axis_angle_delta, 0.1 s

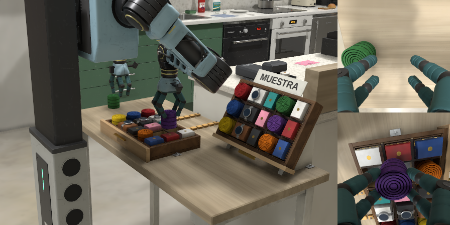R 320 23 137, 0 -1 -100, -99 13 0, 36, tips 19 -26 130, 19 26 131, -19 27 131, -19 -27 130. L 370 491 94, 0 -1 -100, 0 -100 1, 49, tips 18 33 131, 19 -32 131, -19 -32 131, -19 32 131. Base. Camera -554 -1282 662, 53 79 -32, 83 -55 1

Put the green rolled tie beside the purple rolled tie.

right position: -1.5 2.8 -0.4; rotation: 0.05 -0.03 1.00 7.5; gripper: 2.2; thumb: 0.0 1.6 -0.5; index: 0.0 -2.4 -0.8; middle: 0.0 -2.6 -0.9; ring: 0.0 2.5 -0.8
left position: 0.0 5.9 -0.3; rotation: 0.32 -0.95 0.00 0.6; gripper: 4.8; index: 0.0 0.1 0.0; middle: 0.0 0.0 0.0; ring: 0.0 0.0 0.0
base: 0.0 0.0 0.0
